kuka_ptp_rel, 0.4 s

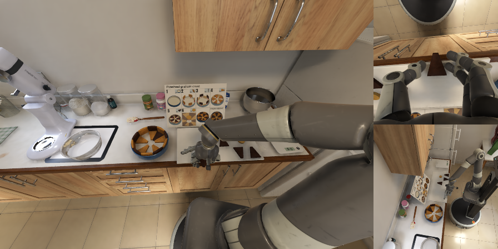R joints 65 20 98 142 -46 49 -50, 359 137 46, 7 1 -100, -9 100 0, 45, tips 0 -36 175, 30 33 178, 0 33 178, -30 123 158. Torso joints 740. Base. Head 11 47. Camera 18 172 694, 67 13 -73, 18 -98 0

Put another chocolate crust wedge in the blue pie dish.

PTP_REL {A1 -2.23, A2 0.02, A3 -2.46, A4 2.48, A5 -1.86, A6 -4.08, A7 -0.74}
GRIP(45.7)
